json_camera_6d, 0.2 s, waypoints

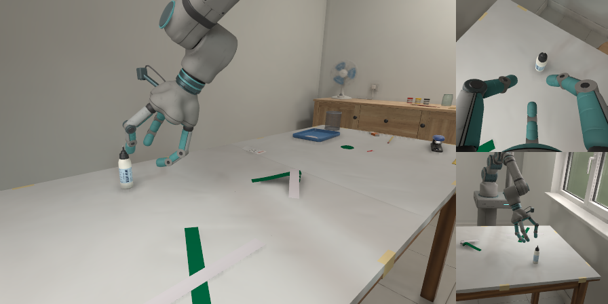R -192 -7 656, -57 74 36, 60 9 79, 65, tips 0 -43 179, 37 21 179, -36 21 179. Camera 293, 1 -96 -27
{"arm": {"position": [-0.192, -0.007, 0.656], "rotation": [-0.553, -0.669, 0.497, 0.604, 0.089, 0.792], "gripper": 0.065, "thumb": [0.000, -0.043, 0.179], "index": [0.037, 0.021, 0.179], "middle": [-0.036, 0.021, 0.179]}}

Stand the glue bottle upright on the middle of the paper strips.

{"arm": {"position": [-0.205, -0.016, 0.682], "rotation": [-0.530, -0.683, 0.503, 0.619, 0.094, 0.780], "gripper": 0.066, "thumb": [0.000, -0.043, 0.179], "index": [0.037, 0.022, 0.179], "middle": [-0.037, 0.022, 0.179]}}
